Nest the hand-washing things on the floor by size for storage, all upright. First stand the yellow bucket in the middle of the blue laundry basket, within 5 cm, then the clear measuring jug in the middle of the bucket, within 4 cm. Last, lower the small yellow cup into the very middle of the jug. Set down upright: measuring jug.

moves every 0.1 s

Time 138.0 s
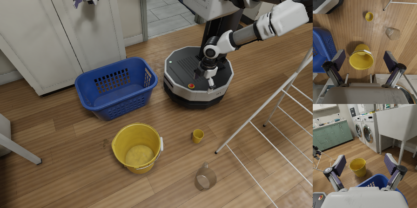C553 R406610496504507400401517497096e454548569 L556663402500600500547500412096e609554382

R501499501 L501499501
R502499498502501499500 L494500500499500501500
R503498495504503498492 L484502500497499502493
R505497489508505496500 L470505500494499504500
R506496485511507494486 L457507500492499506489
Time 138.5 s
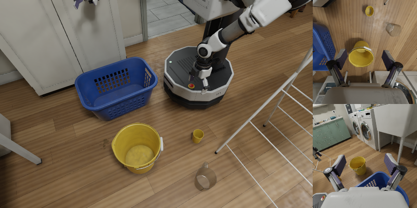C553 R407610493499515401402521504096e456545568 L547664401497600494548497412086e592546384

R509495482513509493500 L448508501491499507500
R510495481514510492482 L445509502490499508495
R510494481515510492500 L445509502490499508500
R511494480516510492494 L443510501491499509495
R511494480515509492500 L443509501491499509500
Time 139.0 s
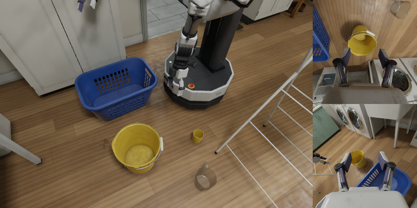C553 R412608482487540409408530526070e467530558 L520670402487596477551487415073e544540407

R511494480515509492495 L443509500490499509495
R510494480515510492500 L442509501490499509500
R510495480515510493495 L443509501490499509496
R511494480515510493500 L443509500490499509500
R511494480515509492493 L442509500490499509495
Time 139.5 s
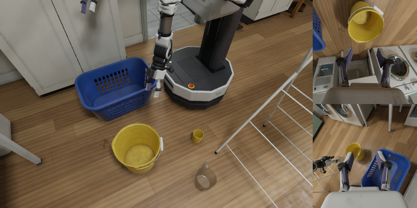C553 R417605472480564426419532550056e481521543 L491675402476589460555479419061e521549430

R510494481514509492500 L442509500490499508500
R509495482513509493500 L443509500490499508494
R508495485511508495500 L445508500490499508500
R507496489508506496500 L447507500490499508500
R505498495505504497500 L456506501491499507500
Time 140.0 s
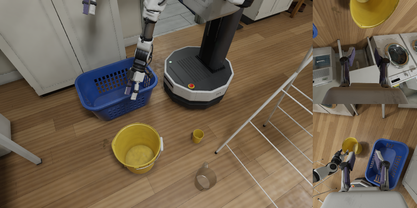C553 R420603464478579442430528565052e491521531 L463681402467577446560473425052e510564443

L468504501494499505500
R501499500 L481501500496500504500
hold
L498498500
hold
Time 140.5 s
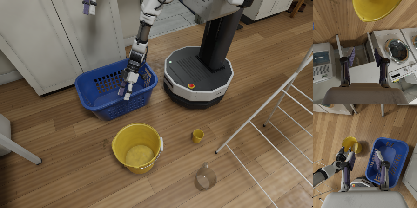C553 R421603464478580443430528566052e492521530 L457681402464573442561472426052e508570446

hold
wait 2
R502499501
L502498500
hold
R501499501
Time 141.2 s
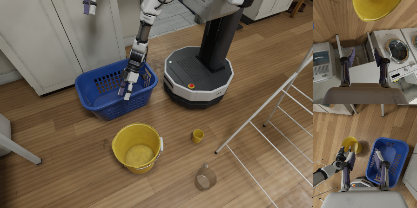C553 R421603464478580443431528566052e492521530 L457681402464573442561472426052e508570446

hold
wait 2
R501502501e497506500 L501502500e500506499
R501507501e497511500 L501507500e500511499
R501513501e497517500 L501513500e500517499
R501518500e497522499 L500518501e500521499
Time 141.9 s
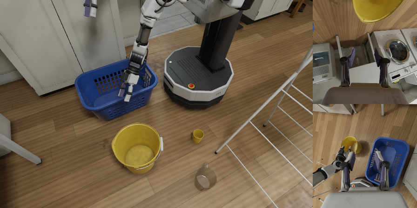C553 R421607464479580443430528566052e492524530 L457685401464573442561472426052e508573446

R501523500e496526499 L500523501e500526499
R501527500e495528498 L501527501e499530498
R501526501e495527499 L501526500e499529498
R501523501e496525499 L501523500e500526499
R501521501e497525500 L501521500e500525499
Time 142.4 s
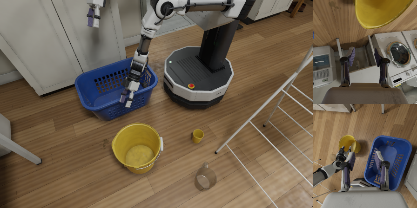C553 R421620464479580443430528566052e492535530 L457698401464573442561472426052e508586446

R501522501e497525500 L501521500e500525499
R501522501e497526499 L501522500e500526499
R501523500e497526499 L501523501e500526499
R501521500e497525499 L501521501e500524500
R501521500e497525499 L501521501e500524499
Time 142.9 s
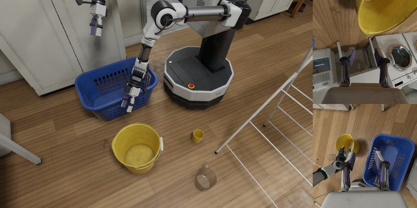C553 R421632464479580443430528566052e491547530 L457710402464573442561472426052e508597446

R501520501e497524500 L501520500e500523499
R501520501e497524500 L501521500e500524499
R501521501e497525500 L501521500e500524499
R501521500e497525500 L501521500e500524500
R501521500e497525500 L500520500e500523500
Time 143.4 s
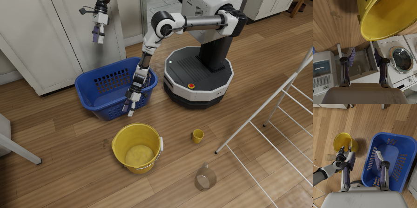C553 R421643464479579443430528566052e491558530 L457721401464573442561472426052e508608446

R501522501e497525499 L500521500e500525499
R501522501e497525500 L501521501e500525500
R501521501e497525500 L501521501e500525500
R501520500e498525500 L501520500e500524500
R501518500e498524500 L501518500e500522500
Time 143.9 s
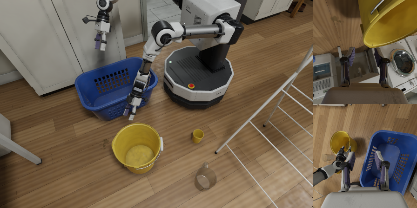C553 R421654464479580443430528566052e492570530 L457732401464573442561472426052e508620446

R500513500e499520501 L501513500e500517500
R500507501e498513501 L500507500
L500502500
hold
hold
hold
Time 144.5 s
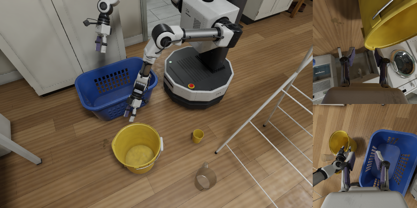C553 R421657464478580443430528566052e492574531 L457735402464573442561472426052e508624446

R501500500
L500500500
L498505496
L496512491
L493520485
L490524481
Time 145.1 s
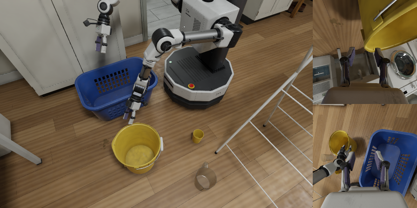C553 R421657464478580443430528566052e492575530 L455739398464573442561472426052e508629443

L489525481500500500500
L489524482
L490520484
L493515487
L496508492
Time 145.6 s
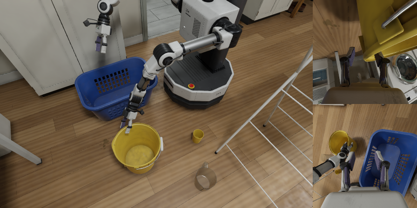C553 R421657464478580443430528566052e492574530 L450750390465574442561471426052e510645437

hold
hold
L500499501500500500460
L500499501500500500460
L501499501500500500460
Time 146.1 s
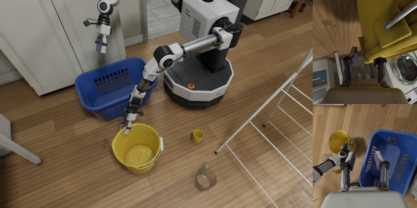C553 R421657464478580443430528566052e492574530 L449752389465574442561471426030e511647436

L501499500500500500470
L501499500
hold
hold
L501494500
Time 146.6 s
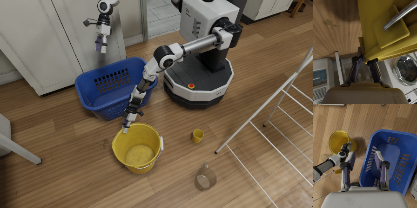C553 R421657464478580443430528566052e492575530 L449752389464574443561473426009e511647436

L501487500
L501478500
L502473501
L502474501
L501480501
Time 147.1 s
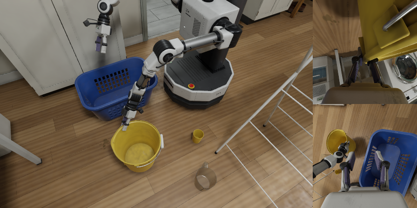C553 R421657464479580443430528566052e492574530 L449743389464574443562473426009e510637436

L501488501
hold
hold
hold
L502489504497504498500
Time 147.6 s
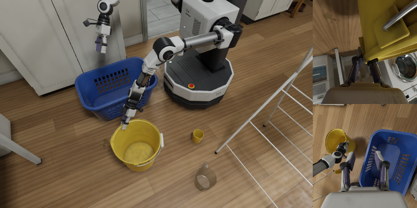C553 R421657464479580443430528566052e492574530 L449741389464574443562473426009e510635437

L503480509497509498500
L505468516498513498500
L507462520499516498500
L507457522498518498500
L508456523498519498500
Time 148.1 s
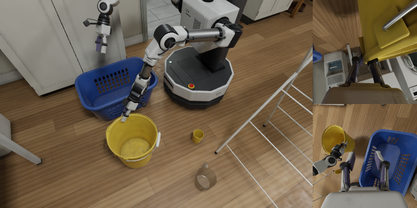C553 R421657464479580443430528566052e492574530 L450726397451573453541472413009e512617438

L508456523498519498500
L507456523498519498500
L507455523498520498500
L507455523498520499500
L506455522498520499500
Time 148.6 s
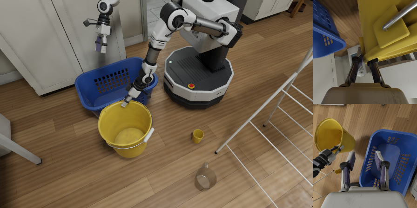C553 R421657464479580443430528566052e492575530 L453707407439574471512473405009e520595441

L506455522497519499500
L505455523497519499500
R501499501 L505456523497520500500
L505459524498520500500
L506462527498520501500
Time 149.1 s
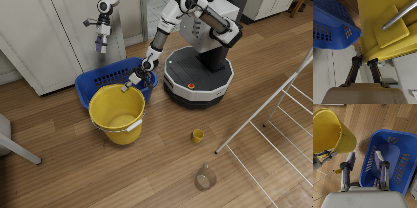C553 R421657464479580443430528566052e492575530 L456684421434575497474473407009e531578444

L507470530497520501500
L507475533497520501500
L508482536498520501500
L509487538498520501500
L510494540498519501500
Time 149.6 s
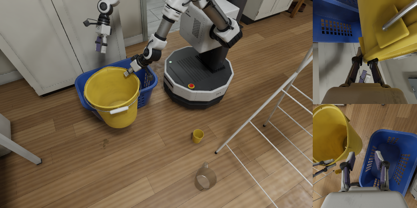C553 R421657464479580443430528566052e492575530 L460674438437575520443473422009e536570452

L510499539498517501500
L508501532498514501500
L505501522498510501500
L502499512499505501500
hold
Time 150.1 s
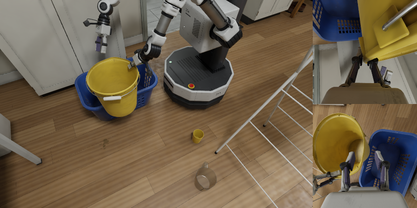C553 R421657464479580443430528566052e492575530 L464675452443575533428474436009e534570460

hold
L500497499498500503500
hold
L500498500498500503500
hold
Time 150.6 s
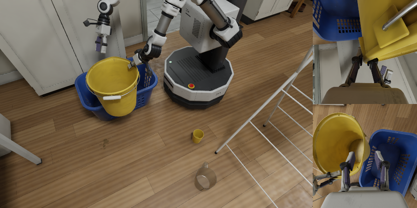C553 R421657464479580443430528566052e492575530 L464675452442574533428472436009e534570460

hold
L501498500
R500503498
R498511493
R496519487
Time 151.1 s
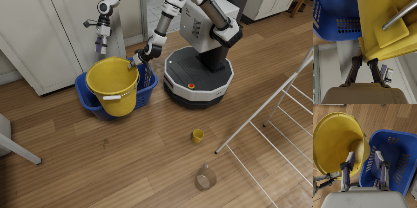C553 R420659463479580443430528566052e491576529 L464675452442574533428472436009e534570460

R494525483
R494526481
R494526481
R495522483
R496519486
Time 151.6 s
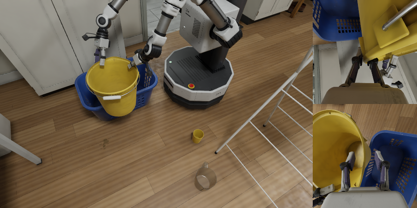C553 R417672454479580444430528566052e485588523 L464675452442574533428472436009e534570461

R497512491
hold
hold
hold
R501499501500500500460
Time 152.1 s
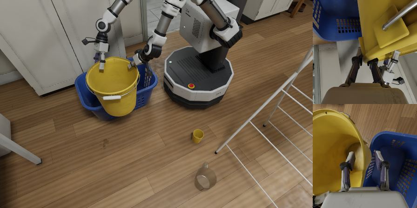C553 R416675451479580443430528566052e484591521 L464675452442574533428472436009e534570460

R501499501500500500460
R501499501500500500460
R501499500499500500470
hold
hold
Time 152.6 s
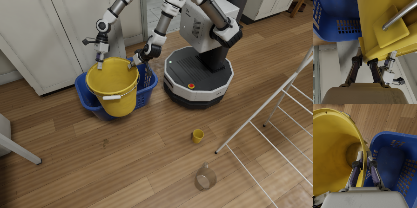C553 R416675451478580443430528566007e484591521 L464675452442575532428472436009e534570461

L501497500500500503500
hold
R500498501499499499500
hold
hold
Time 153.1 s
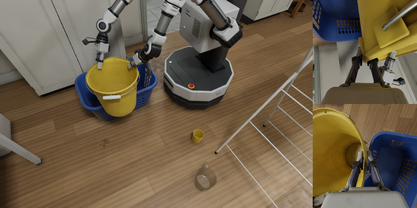C553 R416675451477580444430527567007e484591521 L464675452442575532428472436009e534570461

L501499500501500501531
hold
hold
hold
L501498500
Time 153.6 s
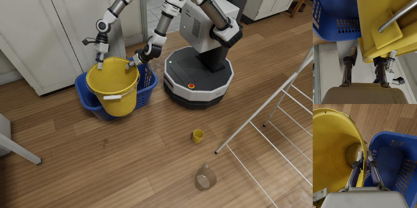C553 R416676451478580444430527566007e484591521 L464675452442574533428472436040e534570460

L505493498
L510487495
L517479492
R501498502 L521473489
R498498509 L523471488
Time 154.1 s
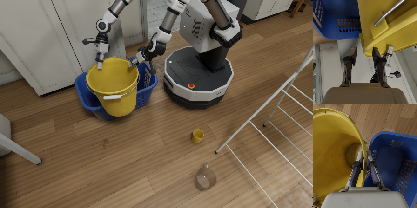C553 R416676451478580444430527566007e484591521 L470668449441574533429471436040e542564457

R494498519498498499500 L521473489
R489498532498497499500 L516479492
R486498542498496498500 L511485495
R484497548498496498500 L506492497
R483497550499496498500 L503497499
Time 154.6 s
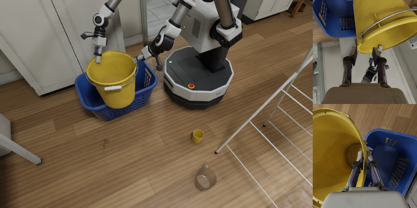C553 R410675468482580443426527561007e477588532 L477658445441574533429472436040e553558452

R483498550499496499500
R483499551498496499500
R483498550498496499500
R483498550498496498500
R484498548499497498500
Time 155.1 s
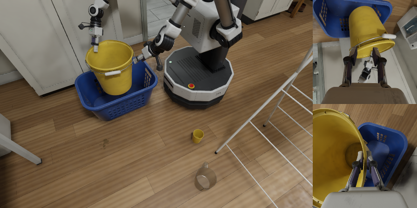C553 R401675493487580441421527555007e467586553 L477658445441574533428472436040e553558452

R486499543498497498500
R489498532498498499500
R492498523498499499500
R497497511499500499500
R500497504
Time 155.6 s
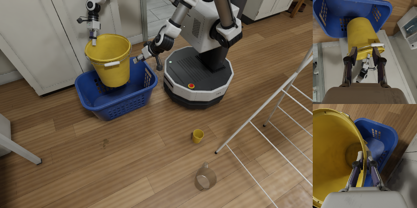C553 R396676508489580440419527551007e462588565 L477658445441574533428472436040e553558452

hold
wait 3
R501496500
hold
hold
hold
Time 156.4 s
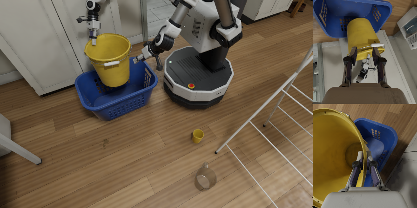C553 R396675508489580441419527552007e463587565 L477658445441574533428472436040e553558452

R502508500
R502520500
R502536500500500499500
R502545500
R503552500
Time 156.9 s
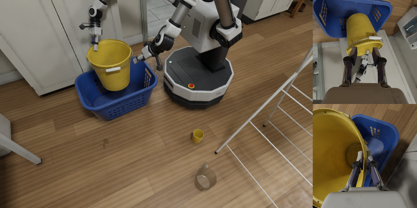C553 R396688507488580441419526552007e459594563 L477658445441574533429472436040e553558452

R502554500
R502555500
R502555500
R502554501
R502555501
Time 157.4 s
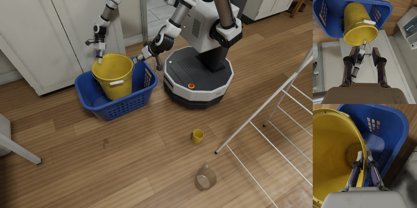C553 R396717507488580441419526552007e452614557 L477658445441574533429472436040e553558452

R502555501
R502554500
R503548500
R503540500
R502528501
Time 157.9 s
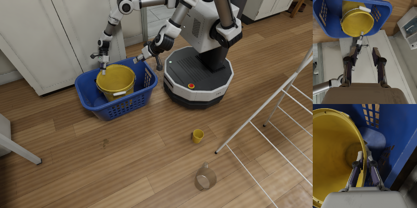C553 R397743507488580441419526552007e450637554 L477658445441574533429472436040e553558452

R501519501
R501513500
R502511500
R502506500
hold
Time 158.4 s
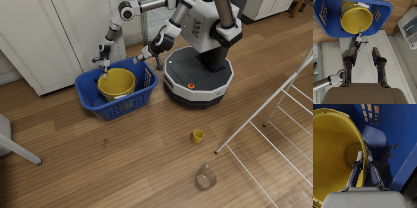C553 R397751507489580441419526552007e450646553 L477658445441574533428472436040e553558452

R502500501499500499500
hold
hold
R501500500499500499521
hold
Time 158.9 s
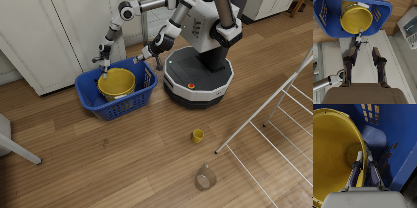C553 R397751507489580441419527552012e450646553 L477658445441574533428472436040e553558452

hold
hold
R501493500 L499500498501499501500
R501482500 L496501495504497502500
R501467500 L493504489507494503500
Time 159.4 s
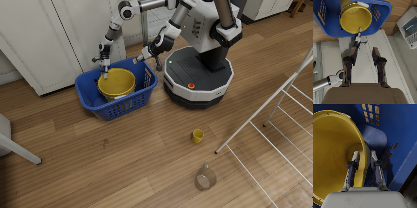C553 R397749507489580441419528552028e450644553 L476659444440573533430472434040e553558450

R502453500 L489507483510491503500
R505448497501497500500 L487510477512488504500
R510451493503493501500 L487512472513486505500
R515459490505488503500 L489515468513485504500
R518465488506484504500 L491517465513484504500
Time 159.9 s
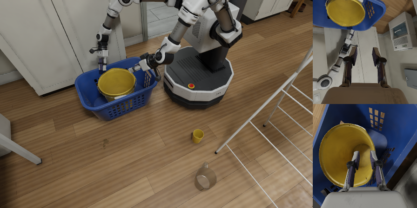C553 R399728505491581442416525548028e452621554 L470664434430563534444482419040e551567432

R521470487506481505500 L493519464512483503500
R523472485507480505500 L495522461511482503500
R524473484507480505500 L499524459511482503500
R525473484507481505500 L502526457510481502500
R524473484506481505500 L505528456509481501500
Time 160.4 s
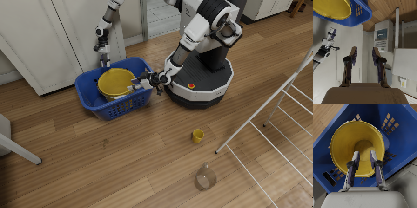C553 R411713498501587451402511518028e458606547 L468676412418552523473501404040e551580413

R524473484506481505500 L509530455509481500500
R523474485507481504500 L513533454508481500500
R524473485507481505500 L516534455507481500500
R523474485507481505507 L519535456507481499500
R523474485507481505500 L523535458507481498500
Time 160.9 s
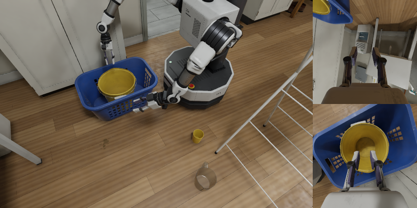C553 R423699490506593463401501487028e469594537 L475693389413550504505515401040e556596397

R523474485507481504500 L526535459506481498500
R524473485506481504500 L529535460505481497500
R523474485506481504507 L531535462504482497500
R522475486506482505500 L534536464504483496500
R518479489505485504500 L535535466503483496500
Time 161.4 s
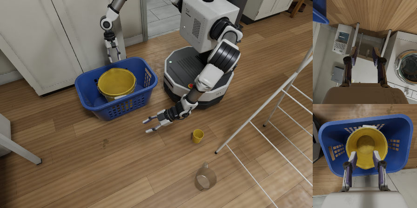C553 R434687482508597477411496455042e483585527 L489712370418554483534524409040e564610387

R513484492504489503500 L537533467503483496500
R508490495502493501500 L540532470503483496500
L542532471503484496500
L544532473502484495500
L545531475502484495500
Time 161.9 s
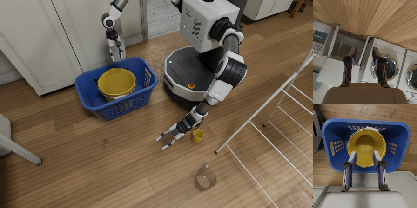C553 R438682479507598481416496446042e489583524 L510729354429561465559526424040e573621381

L547529477502485494500
L549528478502485494500
L550527480501485494500
L552527481501485494500
L553524483501486494500
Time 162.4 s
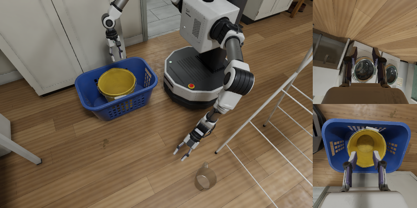C553 R438682480507598481416496446042e488583524 L534744343445568451578522442040e583631377

L554523485501486494500
L554522487501486494500
L556521488500486494500
L557518490500486493500
L557517491500486493500
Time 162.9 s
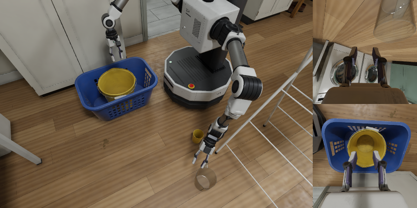C553 R438682480507598481416496446042e488583524 L562756337464573442591514462040e593638376

L557515492500486493500
L556514494500487494500
L548510497500490495496
L536506498500492496500
L523503499500494497500
